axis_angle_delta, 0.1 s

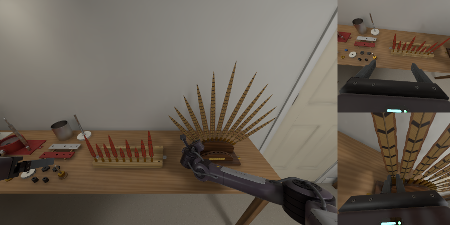R 688 -159 102, 86 -33 -39, -1 -77 64, 11. L 387 419 326, 71 0 -71, 0 -100 0, 100. Base. Head 0 31. Camera 144 2 651, 85 0 -52, 0 -100 0

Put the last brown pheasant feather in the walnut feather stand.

right position: 0.0 -0.4 -0.6; gripper: 0.7
left position: 0.0 0.0 0.0
base: 0.0 0.0 0.0
